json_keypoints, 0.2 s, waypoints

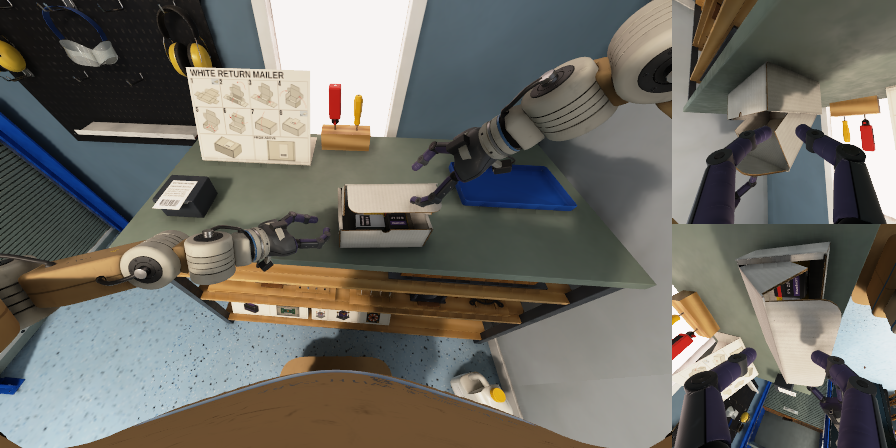R 456 -170 216, 34 44 -83, -94 15 -31, 64, tips 0 -40 146, 0 40 147. L 416 41 118, 61 -66 -44, 74 67 0, 27, tips 0 22 146, 0 -22 146. Base. Head 0 52. Camera 96 1 531, 62 0 -79, 0 -100 0
{"right": {"points": [414.7, -222.8, 315.7, 495.1, -176.1, 229.0, 416.4, -163.3, 203.4], "thumb": [0.0, -40.4, 146.1], "index": [0.0, 39.9, 146.8]}, "left": {"points": [343.0, 120.9, 170.9, 432.8, 57.2, 117.9, 398.5, 25.7, 117.9], "thumb": [0.0, 21.6, 146.1], "index": [0.0, -21.6, 146.1]}, "base": [0.0, 0.0, 0.000], "head": [0.000, 0.901]}

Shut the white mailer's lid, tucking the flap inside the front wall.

{"right": {"points": [408.1, -225.1, 289.3, 491.2, -179.1, 204.8, 413.2, -165.5, 177.1], "thumb": [0.0, -40.6, 146.1], "index": [0.0, 40.2, 146.8]}, "left": {"points": [342.7, 119.3, 171.4, 432.6, 55.7, 118.2, 398.0, 24.1, 118.2], "thumb": [0.0, 22.3, 146.2], "index": [0.0, -21.5, 146.2]}, "base": [0.0, 0.1, 0.000]}
